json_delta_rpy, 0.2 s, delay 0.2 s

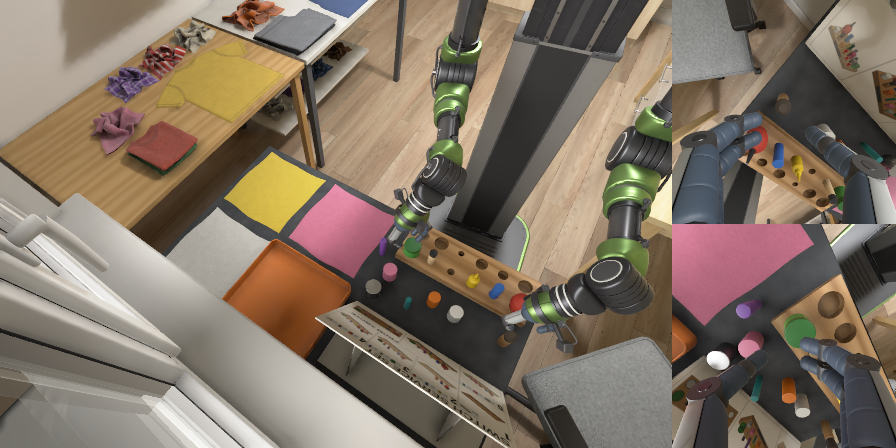R 448 -179 125, 0 2 -100, -81 59 1, 34, tips 0 -26 145, 12 26 146, -12 25 147. L 560 140 163, 0 -1 -100, 50 -87 1, 47, tips 0 33 146, 12 -32 146, -12 -32 147. Base. Camera 933 -79 1000, -43 -29 -85, -46 88 -7

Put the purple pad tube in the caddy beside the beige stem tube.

{"right": {"position": {"x": 3.5, "y": -19.5, "z": -4.7}, "rotation": {"roll": -0.4, "pitch": 0.1, "yaw": -1.1}}}
